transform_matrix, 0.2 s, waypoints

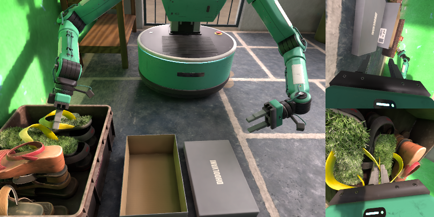R 649 -544 170, 57 -24 -79, 79 42 45, 7. L 622 197 152, 20 -91 -37, 6 -37 93, 52. Camera 1238 -175 709, -79 3 -61, 2 100 2
right matrix: -0.223 0.790 0.571 0.649 0.876 0.419 -0.238 -0.544 -0.428 0.447 -0.786 0.170; gripper: 0.007
left matrix: 0.977 0.060 0.204 0.622 0.212 -0.366 -0.906 0.197 0.020 0.929 -0.371 0.152; gripper: 0.052

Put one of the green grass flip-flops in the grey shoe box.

right matrix: -0.223 0.796 0.562 0.648 0.875 0.418 -0.244 -0.544 -0.430 0.437 -0.790 0.171; gripper: 0.000
